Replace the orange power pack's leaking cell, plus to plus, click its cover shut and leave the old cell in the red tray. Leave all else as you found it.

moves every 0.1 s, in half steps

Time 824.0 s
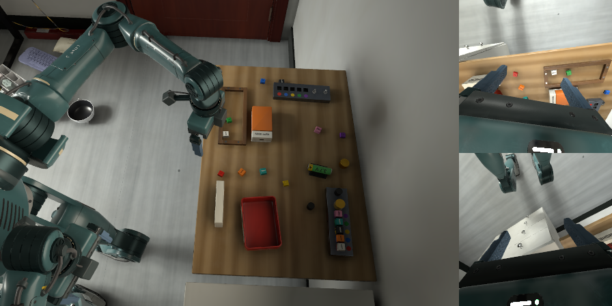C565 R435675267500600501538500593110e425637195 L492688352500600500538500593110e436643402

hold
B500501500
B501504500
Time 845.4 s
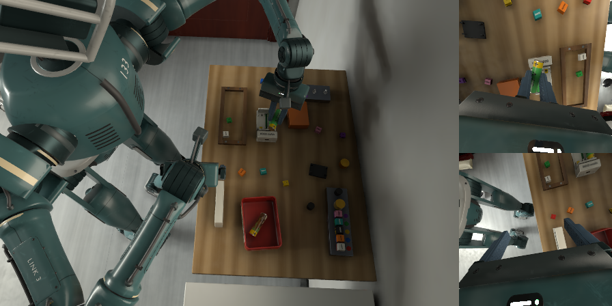C565 R484684326503586550600499495110e442654239 L536695368494598481406501534017e516637450

L460536541499444502500
L473532528499462502500
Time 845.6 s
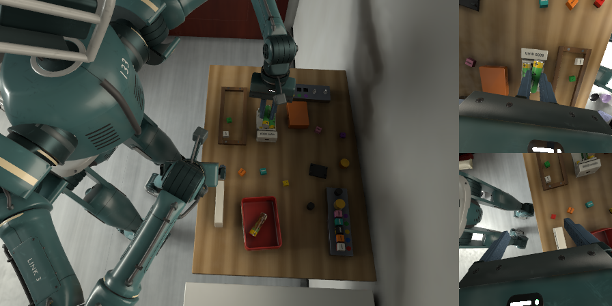C565 R484684326503586550600499495110e442654239 L532698372497598480401501516017e512640456

L486520515500480500500
hold
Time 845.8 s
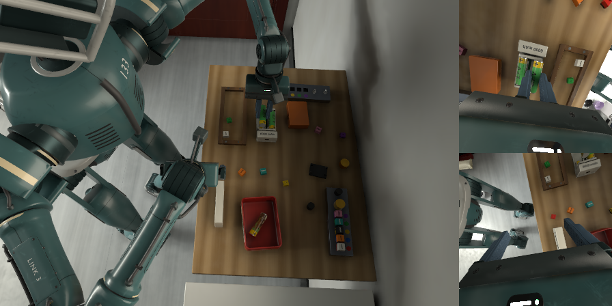C565 R484684326503587550600499495110e442654239 L529701374499598479400500504017e510641459

L500500500
hold
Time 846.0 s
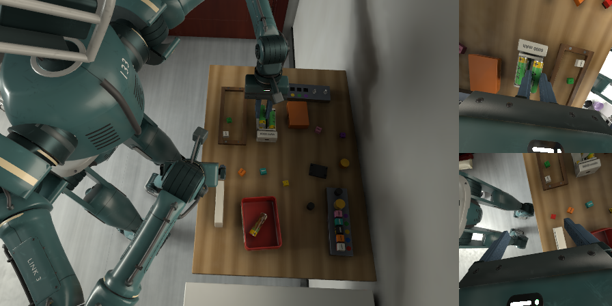C565 R484684326503587550600499495110e442654239 L529701374500598479400501504017e510641459

L500500500502500501500
L501504503511500502500
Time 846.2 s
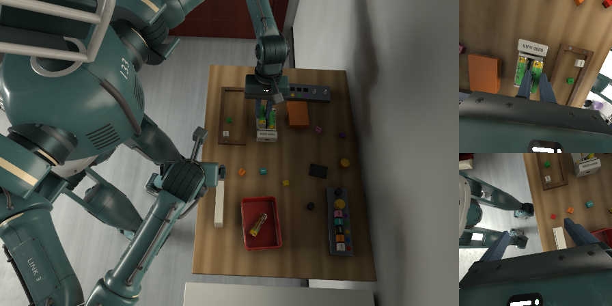C565 R484684326503587550600499495110e442654239 L529701375499598480400500504017e510641458

L500508504519500500500
L501512503519500500500
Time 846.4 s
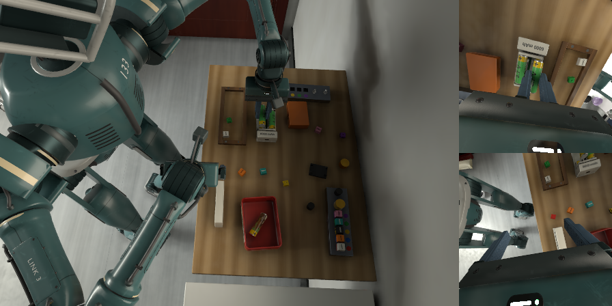C565 R484684326503587550600499495110e442654239 L529702375499599488400500504017e512640456

L500514500513500499500e517488477
L500512496
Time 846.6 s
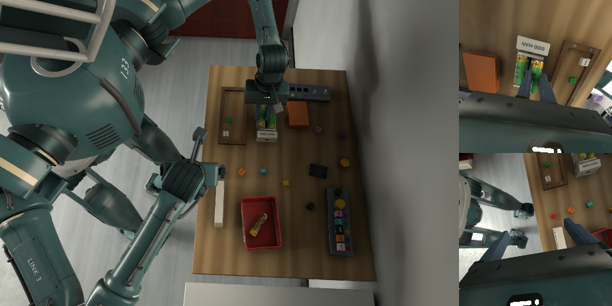C565 R484684326503587550600499495110e442654239 L529704375499600492400500504017e514639453

L500506493
L500508496490500501500
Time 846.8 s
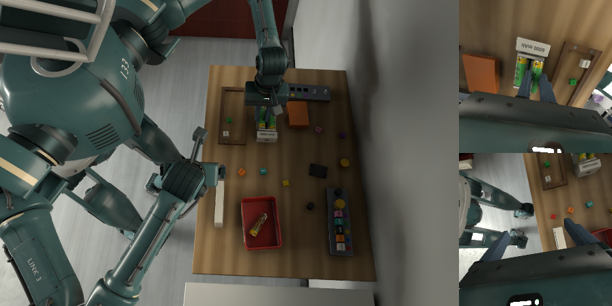C565 R484684326503587550600499495110e442654239 L529705374500600491400500504017e515638452

L500514500480500502500
L499518502480500502500
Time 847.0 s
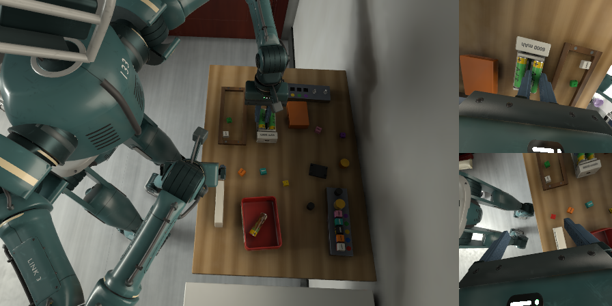C565 R484684326503587550600499495110e442654239 L529706374499599485400500504017e513640455

L499522502488500500500
L500524500496500500500
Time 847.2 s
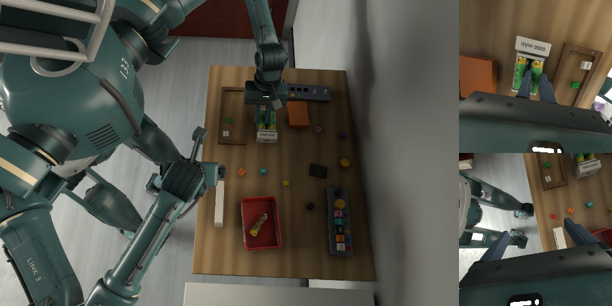C565 R484684326503587550600499495110e442654239 L529708374500598479400500504017e511641458

L500528500
L500526500
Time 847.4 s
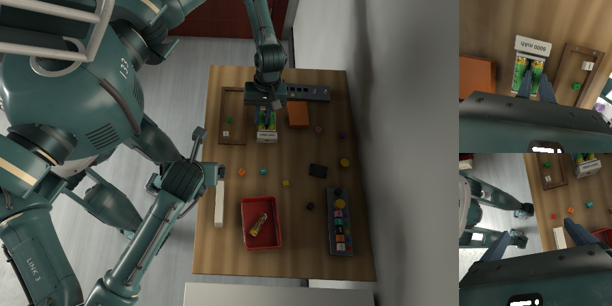C565 R484684326503587550600499495110e442654239 L529708374500598479400501504017e511642458

L500526500
L499518502
